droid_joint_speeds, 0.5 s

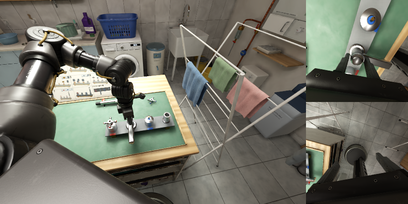R joints 159 38 -145 143 -50 29 -155, 340 -299 326, 0 0 -100, -43 -90 0, 110. L joints 104 46 -119 126 -69 -3 -62, 418 309 117, 0 0 -100, -75 -66 0, 45. Torso joints 811. Base. Camera 123 34 648, 63 29 -72, 42 -91 0

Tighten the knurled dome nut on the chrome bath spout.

[-0.01, 0.00, 0.00, 0.00, 0.00, -0.01, 0.00, 0.00, -0.05, 0.01, 0.07, 0.00, -0.05, -0.02, 1.96, 0.59, 0.002, 0.000, 0.000, 0.000]
